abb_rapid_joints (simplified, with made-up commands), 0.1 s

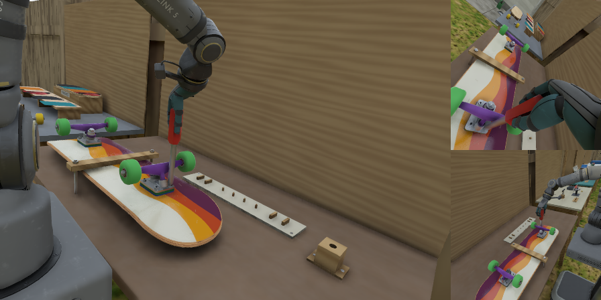R joints -75 -10 -71 116 30 54 -79, 409 101 241, 0 0 -100, 38 93 0, 23, tips 12 24 106, 18 60 107, 3 60 108. Torso joints 585. Base. Camera 33 -398 377, 72 64 -28, 68 -72 14
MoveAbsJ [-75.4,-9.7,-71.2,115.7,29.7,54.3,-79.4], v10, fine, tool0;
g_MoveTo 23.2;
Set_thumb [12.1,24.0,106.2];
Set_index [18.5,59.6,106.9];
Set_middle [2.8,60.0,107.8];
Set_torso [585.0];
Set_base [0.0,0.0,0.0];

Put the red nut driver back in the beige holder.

MoveAbsJ [-71.7,-12.6,-65.4,111.5,24.6,57.9,-72.5], v300, fine, tool0;
g_MoveTo 8.0;
Set_thumb [12.2,34.9,103.9];
Set_index [17.6,53.3,105.8];
Set_middle [3.3,54.4,106.3];
Set_base [0.0,0.2,0.0];
